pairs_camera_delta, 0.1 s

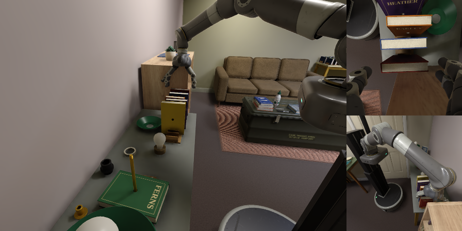R 45 -195 1020, -4 95 31, -97 -11 21, 140, tips 0 -83 176, 30 81 179, 0 80 178, -30 125 157. Base. Camera 510, 2 -89 -46

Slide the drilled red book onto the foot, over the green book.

position x=-1 y=+18 z=+11 rotation rx=+0.1 ry=-0.4 rz=-0.2 grip=-4 thumb thumb_x=+0 thumb_y=+3 thumb_z=+0 index index_x=+0 index_y=-2 index_z=+0 middle middle_x=+0 middle_y=-3 middle_z=+1 ring ring_x=+0 ring_y=+0 ring_z=+0 | base forward=+0 left=+0 turn_left=+0.0
